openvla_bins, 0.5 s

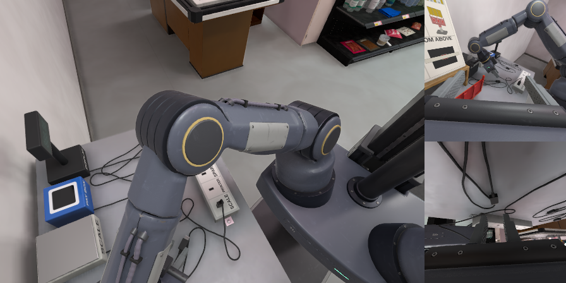R -83 254 528, 28 -11 95, -89 -40 21, 28. L 170 346 218, -79 -43 44, 58 -74 34, 110. Base. Camera 649, 5 -57 -82

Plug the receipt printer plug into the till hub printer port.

128 131 138 119 142 116 64 128 128 128 128 128 128 255 128 128 128
